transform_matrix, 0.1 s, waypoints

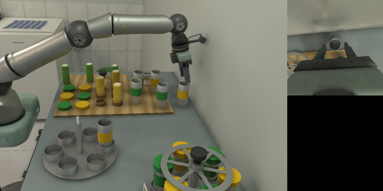R 788 -15 987, 25 -1 -97, 0 -100 1, 59. Base. Camera 466 -972 1414, 14 87 -47, 99 -13 5
matrix: 0.967 -0.002 0.254 0.788 0.000 -1.000 -0.007 -0.015 0.254 0.006 -0.967 0.987; gripper: 0.059
base: 0.000 0.000 0.000

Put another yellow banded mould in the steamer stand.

matrix: 0.966 0.000 0.260 0.789 0.001 -1.000 -0.003 -0.014 0.260 0.003 -0.966 0.986
